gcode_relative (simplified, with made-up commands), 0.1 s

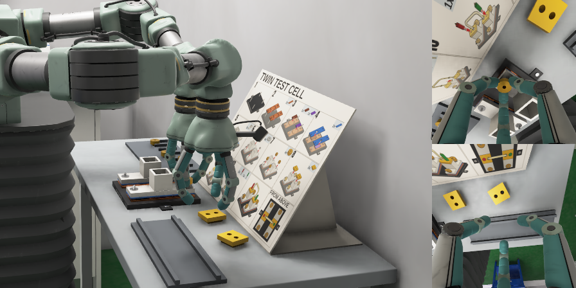R 411 -380 100, 0 1 -100, -61 -79 -1, 55, tips 0 -35 146, 31 17 147, -31 18 147. L 448 -124 48, 0 0 -100, -40 -92 0, 18, tips 0 18 145, 13 -10 145, -14 -9 146. Base. Camera 9 -1537 535, 32 91 -27, 95 -32 4

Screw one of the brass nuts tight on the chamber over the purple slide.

T1 G91 G1 X0.0 Y0.0 Z0.0 A0.0 B0.0 C0.0 S55.3
T2 G91 G1 X0.0 Y0.0 Z0.0 A0.1 B-0.1 C-1.2 S2.6
T2 M100 (thumb) 0.0 -2.7 -1.5
T2 M100 (index) -3.1 1.9 -2.5
T2 M100 (middle) 2.6 1.5 -2.4
